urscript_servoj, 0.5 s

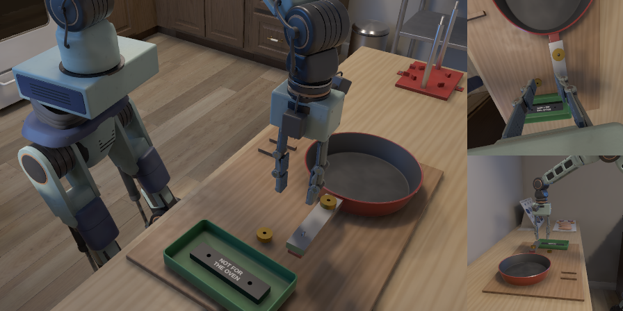R joints -2 45 -28 78 22 62 67, 598 -154 132, 0 0 -100, 99 -11 0, 46. Torso joints 400. Camera 763 -743 642, -35 72 -60, 90 45 1
servoj([-0.0371, 0.7905, -0.4910, 1.3585, 0.3860, 1.0845, 1.1700])
rq_move(170)
set_torso([0.400])

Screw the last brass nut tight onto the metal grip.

servoj([0.1546, 0.7133, -0.2709, 1.5020, 0.2213, 0.9577, 0.0992])
set_torso([0.399])
